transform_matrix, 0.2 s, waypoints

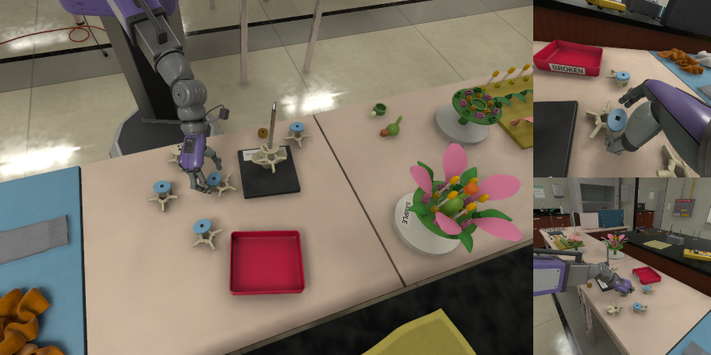R 594 367 821, 14 38 -91, 94 -33 0, 65, tips 15 7 122, 24 87 123, 7 88 123, -8 30 74, -18 31 66. Base. Camera 1023 482 1551, -51 4 -86, -1 100 6
matrix: 0.305 0.942 0.137 0.594 0.861 -0.335 0.383 0.367 0.407 0.001 -0.914 0.821; gripper: 0.065; thumb: 0.015 0.007 0.122; index: 0.024 0.087 0.123; middle: 0.007 0.088 0.123; ring: -0.008 0.030 0.074; little: -0.018 0.031 0.066
base: 0.000 0.000 0.000

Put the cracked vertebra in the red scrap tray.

matrix: 0.313 0.939 0.140 0.593 0.859 -0.343 0.381 0.369 0.406 0.001 -0.914 0.836; gripper: 0.066; ring: -0.008 0.031 0.077; little: -0.018 0.031 0.069
